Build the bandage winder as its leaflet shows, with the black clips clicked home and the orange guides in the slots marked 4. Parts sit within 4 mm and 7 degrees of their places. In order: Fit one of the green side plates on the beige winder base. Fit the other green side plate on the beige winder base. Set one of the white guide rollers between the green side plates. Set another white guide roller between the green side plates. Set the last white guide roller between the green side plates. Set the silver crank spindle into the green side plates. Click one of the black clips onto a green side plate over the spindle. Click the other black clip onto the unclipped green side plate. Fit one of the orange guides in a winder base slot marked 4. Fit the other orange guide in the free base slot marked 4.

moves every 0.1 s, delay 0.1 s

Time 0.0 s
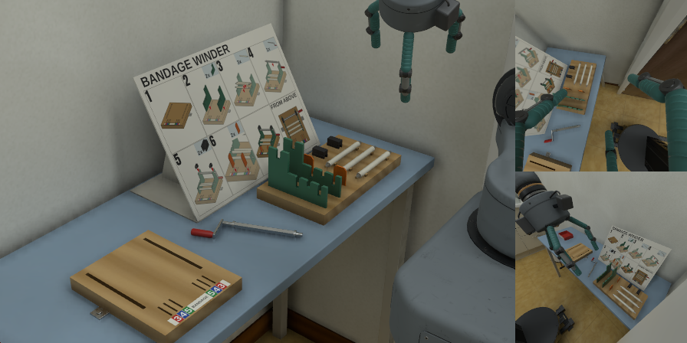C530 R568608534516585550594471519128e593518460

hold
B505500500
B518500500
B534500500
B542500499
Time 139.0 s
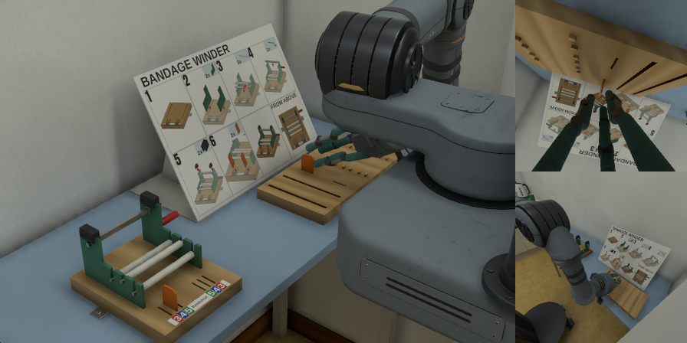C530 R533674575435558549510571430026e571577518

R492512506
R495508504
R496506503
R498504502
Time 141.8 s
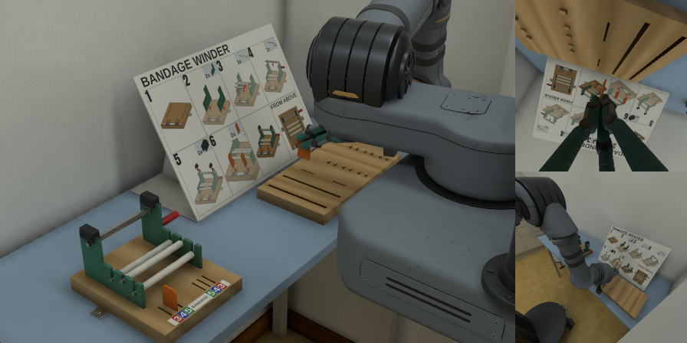C530 R526660568437560549511570429006e563561511

R475487453498500499500
R474494450498500499500
R474498449
R474500449499499499500
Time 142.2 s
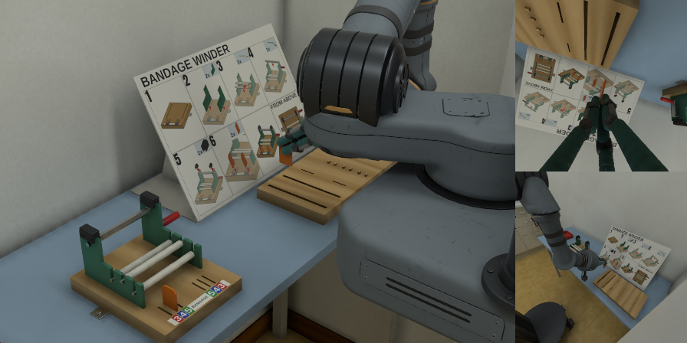C530 R515656547438562548512568428006e556553499

R474501449498500498500e481492473
R474501449
R474500449499500498500
R474500450
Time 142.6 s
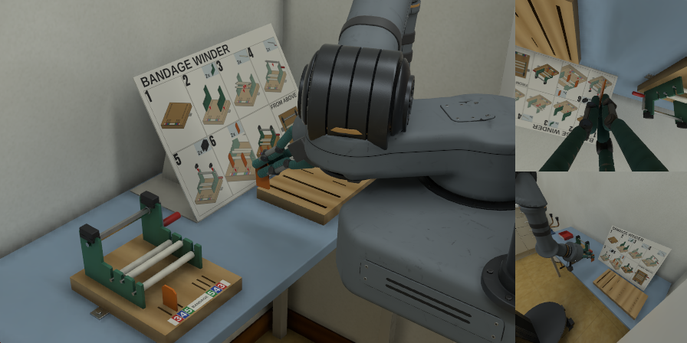C530 R504656525440564548513567427006e548550488

R474500450498499499500
R474501450498499499500
R474503450498500498500
R475510451
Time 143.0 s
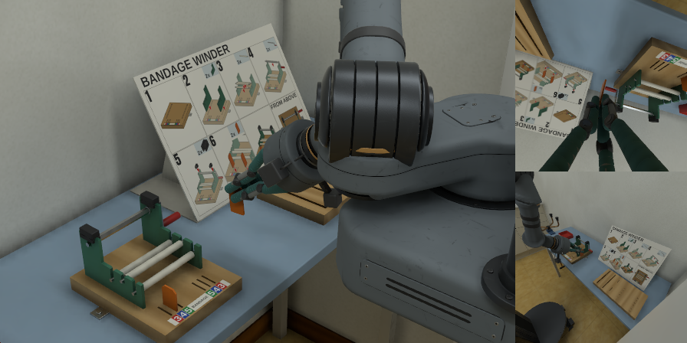C530 R491657500441567546515565425006e536549480

R477517453499500498500
R480525460
R484529468499500499500
R490524480499500499500
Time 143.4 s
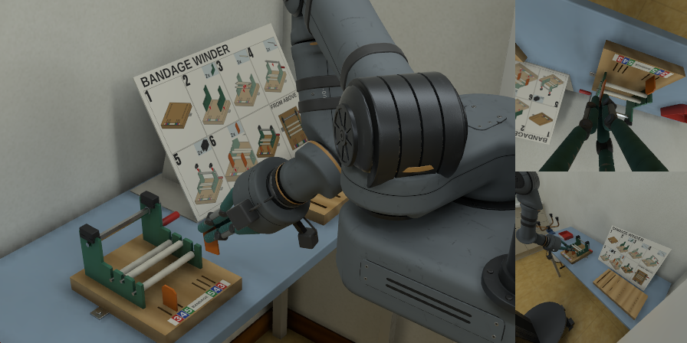C530 R484666486442568545516564425006e520561473

R495514490
R498508496
R499504498
R499502499
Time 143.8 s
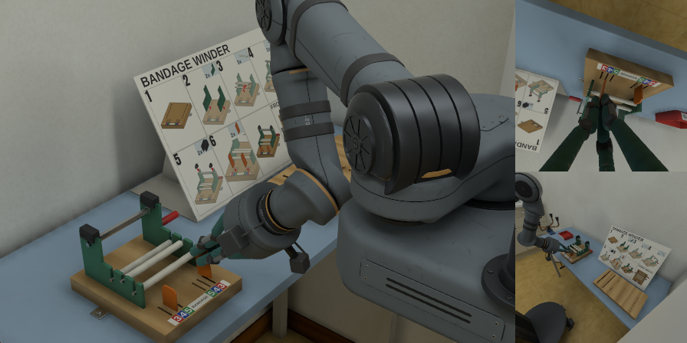C530 R482670483442568545516563424006e517566471

hold
hold
hold
hold
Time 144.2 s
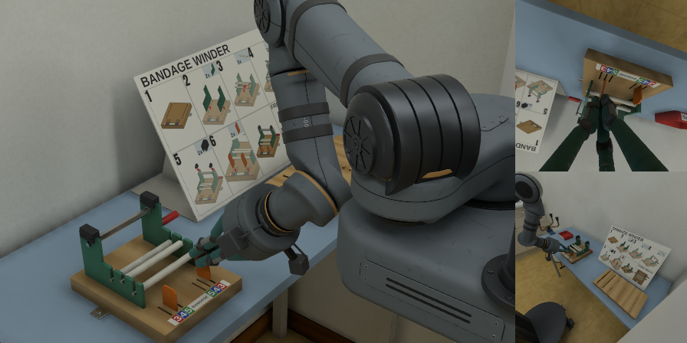C530 R482671483443569545516563424006e516566471

hold
hold
hold
hold
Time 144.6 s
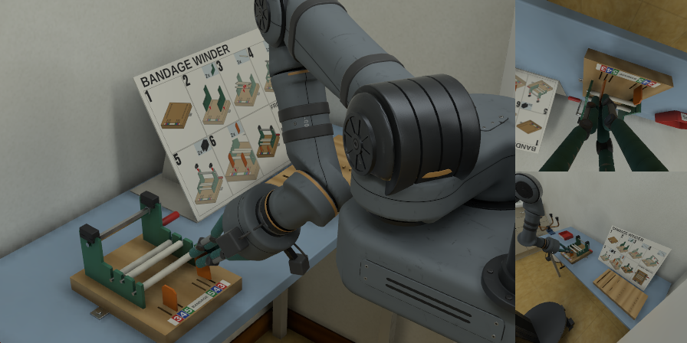C530 R482671483443569545516563424006e516566471

hold
R500502501499500500500
R500503501
R500504501
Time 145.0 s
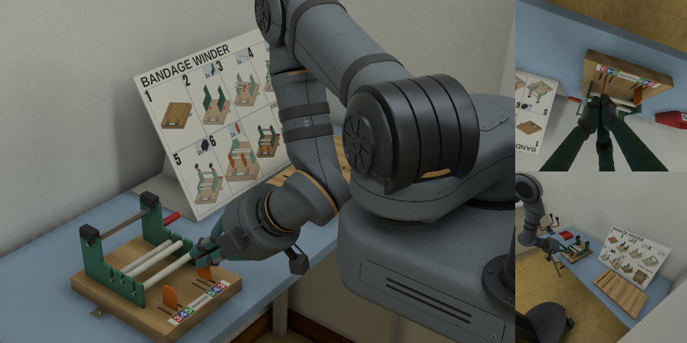C530 R482671483443569544516562424006e517566472

R500504500
R500504500
R500504500
R499502499
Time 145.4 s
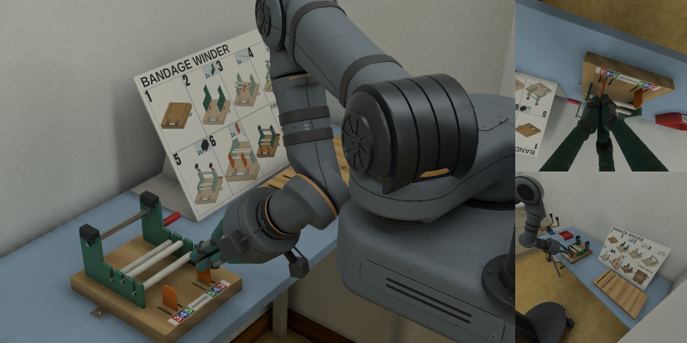C530 R482673483443569544516563424006e517568472

R499501498
R498501497
R498501498
R498501500
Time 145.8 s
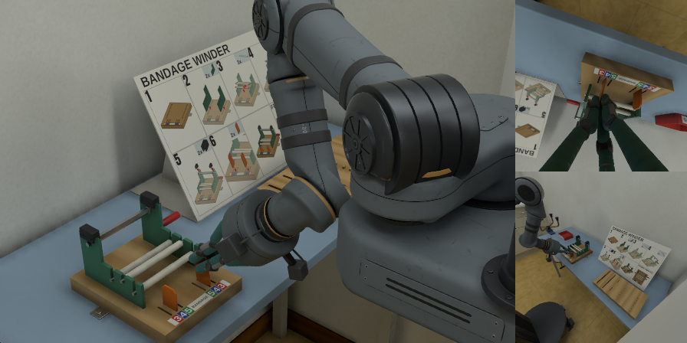C530 R482673483443569545516563424006e515568471

R497502501
R499504501
R500504501
R500503501
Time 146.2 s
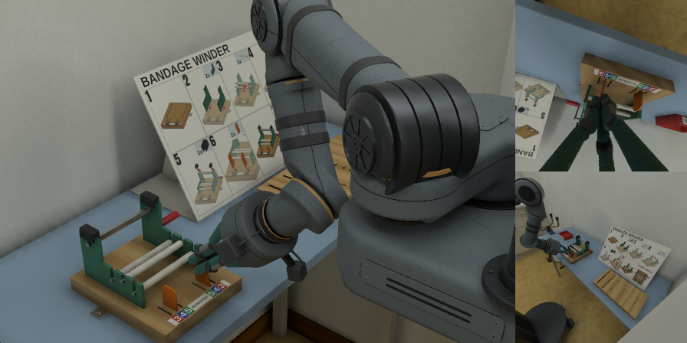C530 R481675483443569544517562424006e516569472

R500501501
hold
hold
hold
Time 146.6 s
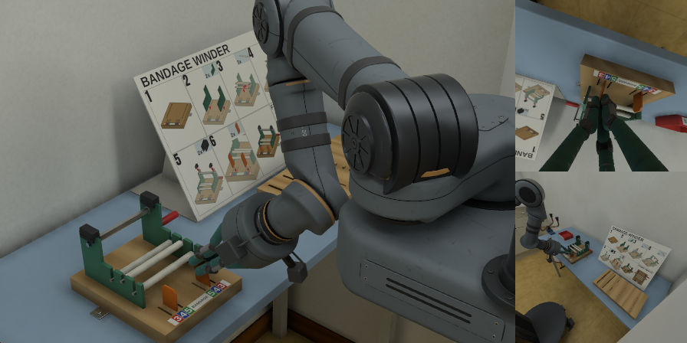C530 R482675483443569544516562423006e516570472

hold
hold
hold
hold
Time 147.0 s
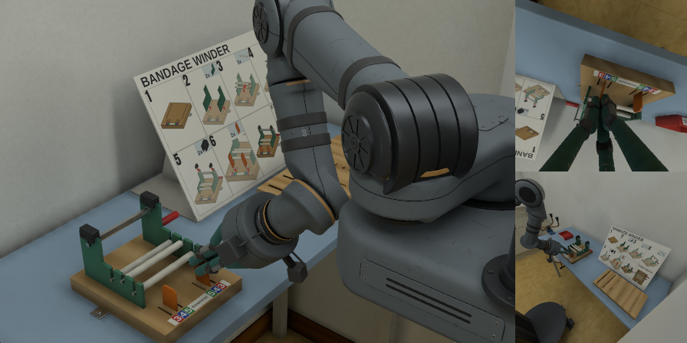C530 R482675483443569544516562423006e516569472

hold
R500501500501500502500
R501501499502500503500
R501501499503500503500
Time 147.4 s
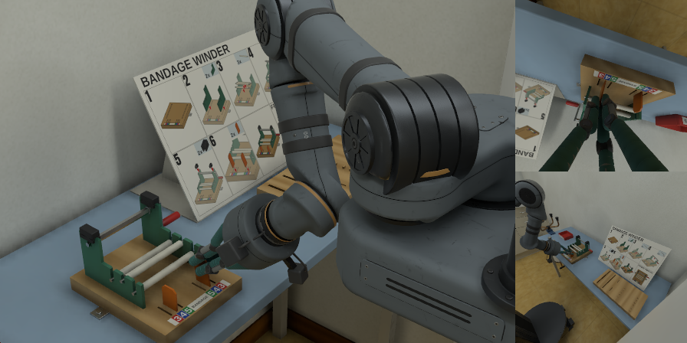C530 R482675483441566545515564425006e517572472

R501502499502500503500
R502502499502500504500
R502501499503500504500
R502502499503500503500
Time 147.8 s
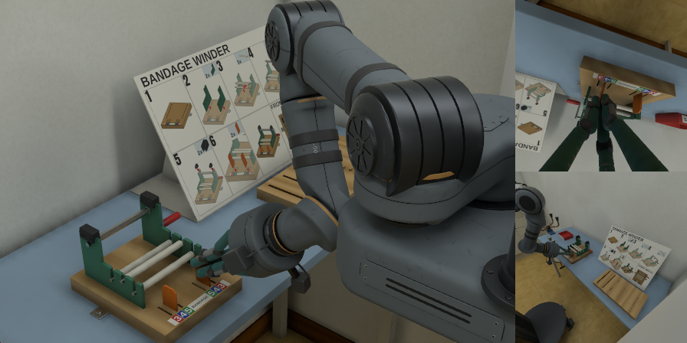C530 R482676482437561548511568428006e521577472

R502503498503500503500
R501505499
R501507500501500501500
R500505500
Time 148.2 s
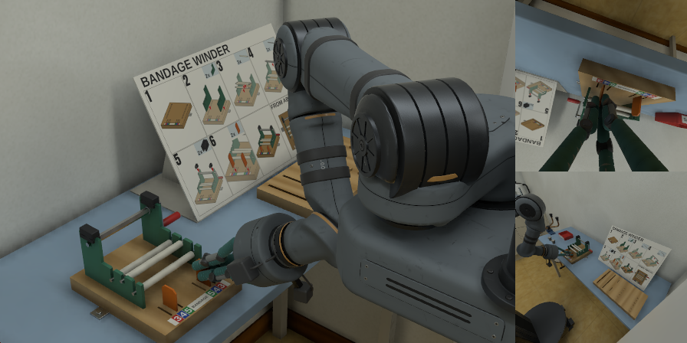C530 R483678482436558549509570429006e523582472

R500502500
hold
hold
hold
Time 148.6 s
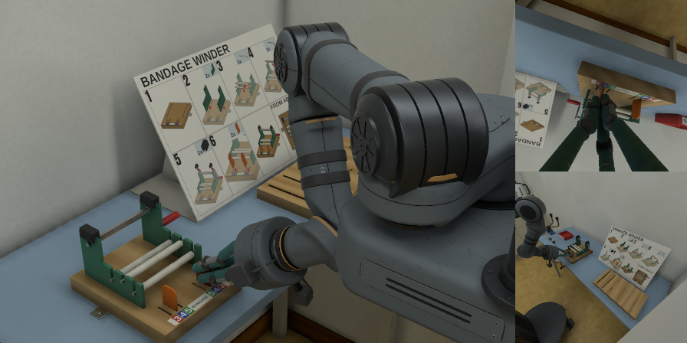C530 R483678482436558549509570429006e523583471

hold
hold
hold
hold
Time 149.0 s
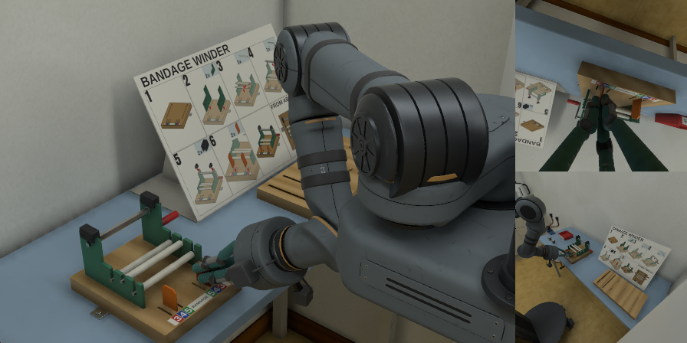C530 R483678482436558549509570429006e523583471

hold
R500500500500500500514
hold
hold
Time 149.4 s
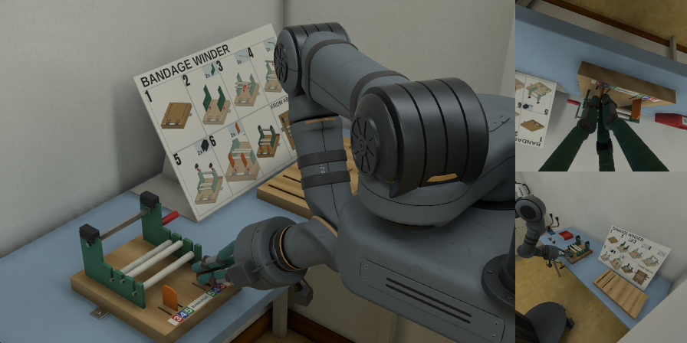C530 R483678482436558550509570429014e523583471

hold
hold
hold
R500498500
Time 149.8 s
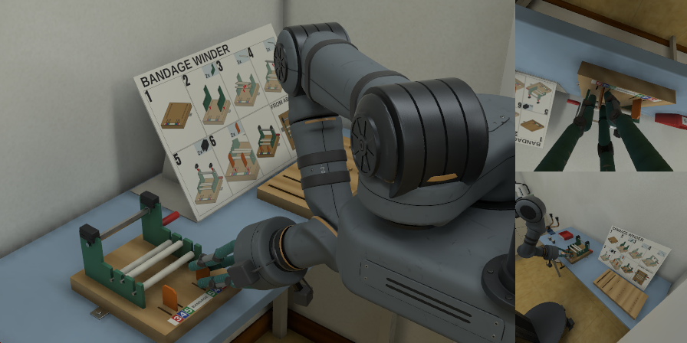C530 R483678482436558549509570429020e523583471

R500494500
R500487500
R500478501
R502470503500500501539
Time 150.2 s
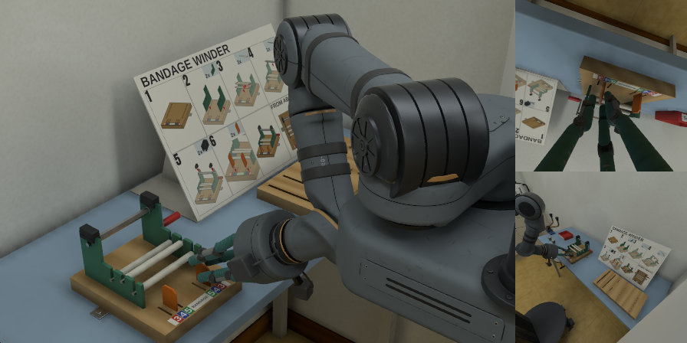C530 R483672482436558550509570429020e523577472

R506464507
R508464511500500500500
R509468513
R507475511
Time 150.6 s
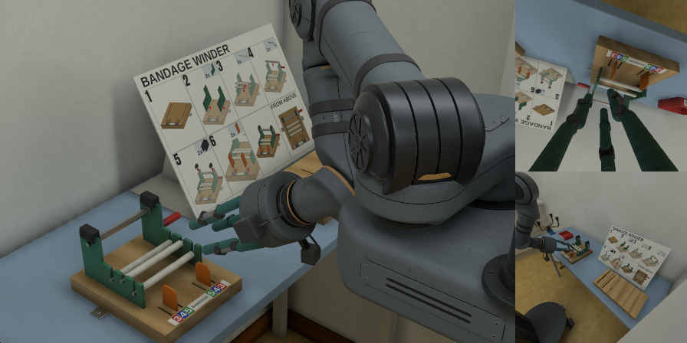C530 R486658486436559549509570429045e529561473

R504484506
R502492503
R501496502
hold
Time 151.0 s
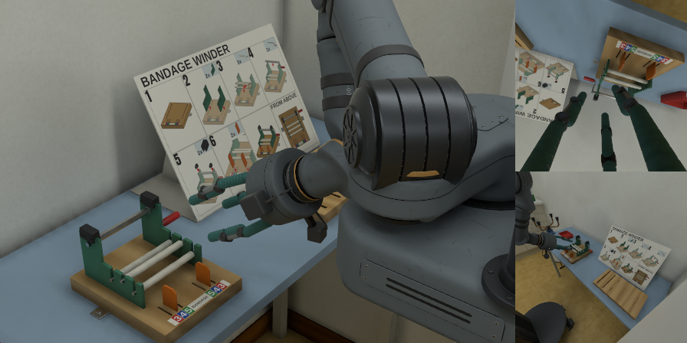C530 R487653488436558549509570429059e532555473

hold
R500500500
hold
hold
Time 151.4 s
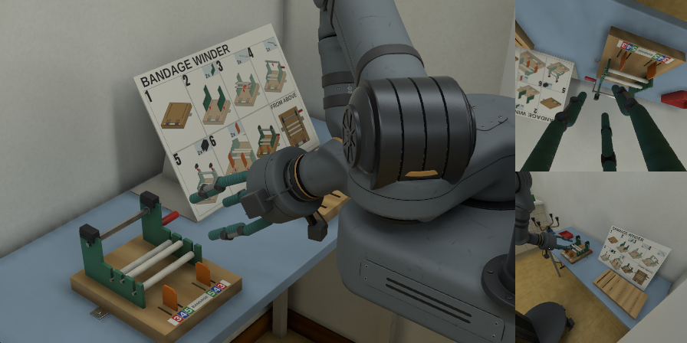C530 R487653488435558549509570429059e532555473

hold
hold
hold
hold
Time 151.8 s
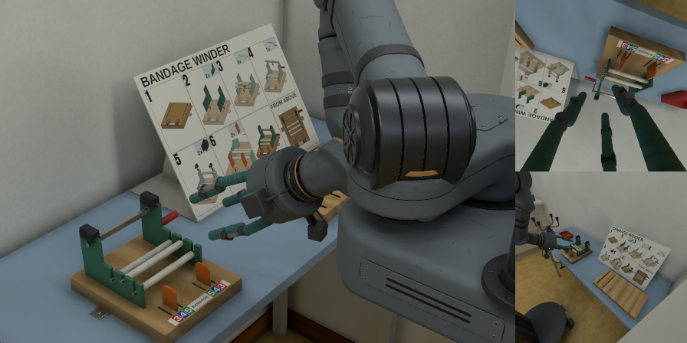C530 R487653488435558549509570429059e532555473

hold
hold
hold
hold
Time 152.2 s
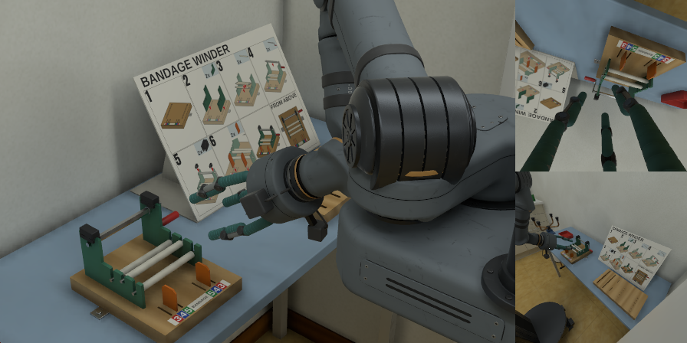C530 R487653488435558549509570429059e532555473

hold
hold
hold
hold
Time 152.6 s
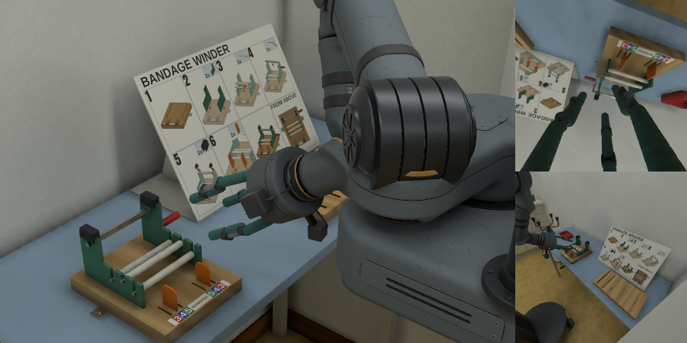C530 R487653488435558549509570429060e532555473

hold
hold
hold
hold
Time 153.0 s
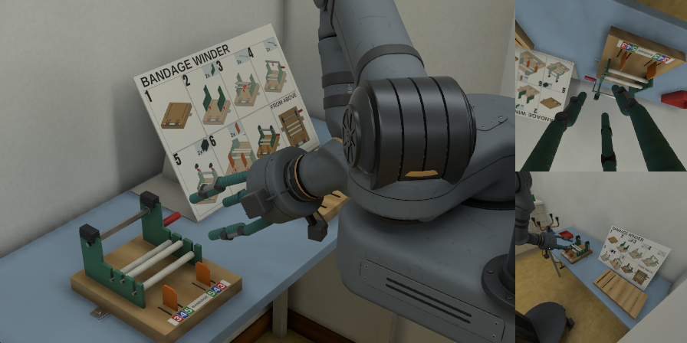C530 R487653488435558549509570429059e532555473

hold
hold
hold
hold
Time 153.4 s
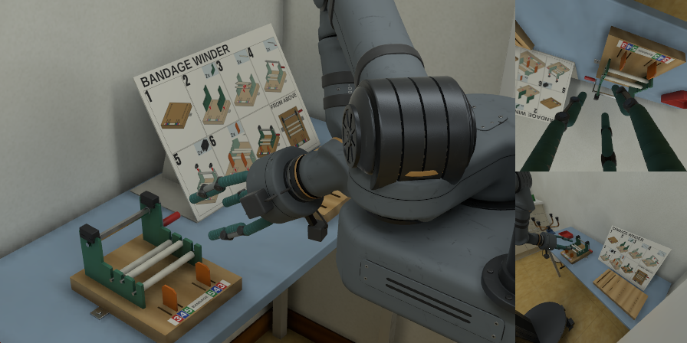C530 R487653488435558549509570429059e532555473

hold
hold
hold
hold
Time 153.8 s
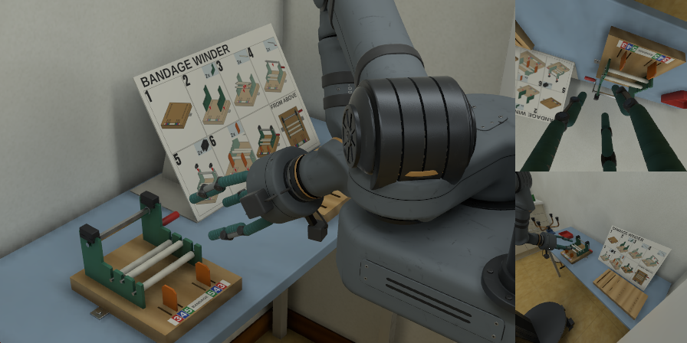C530 R487653488435558549509570429059e532555473

hold
hold
hold
hold
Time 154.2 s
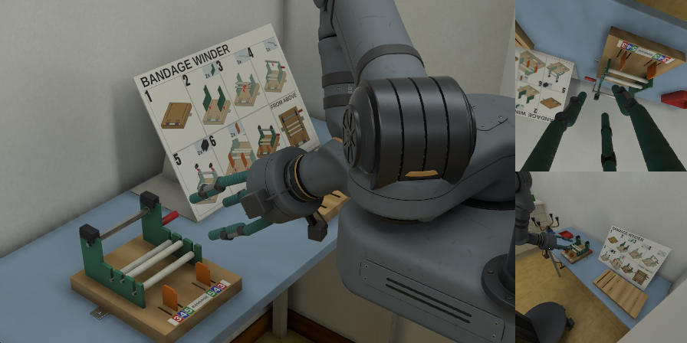C530 R487653488435558549509570429059e532555473

done
